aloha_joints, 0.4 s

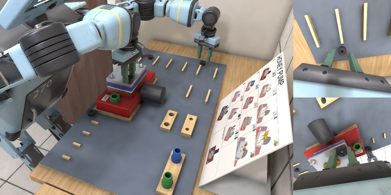R joints 147 -3 -99 91 -60 80 102, 382 103 141, 0 0 -100, -21 -98 0, 30. L joints 128 56 -104 58 98 -89 69, 583 533 48, 0 0 -100, -93 38 0, 42. Torso joints 397. Base. Camera 714 -551 626, -29 73 -62, 92 38 1
[2.230, 0.971, -1.812, 1.009, 1.704, -1.547, 1.210, 0.38, 2.567, -0.059, -1.722, 1.597, -1.051, 1.396, 1.776, 0.27, 0.397, 0.000, 0.000, 0.000]

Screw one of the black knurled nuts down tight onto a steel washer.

[2.231, 0.971, -1.812, 1.010, 1.704, -1.547, 1.211, 0.38, 2.634, -0.066, -1.791, 1.603, -0.980, 1.329, 2.271, 0.19, 0.398, 0.000, 0.000, 0.000]
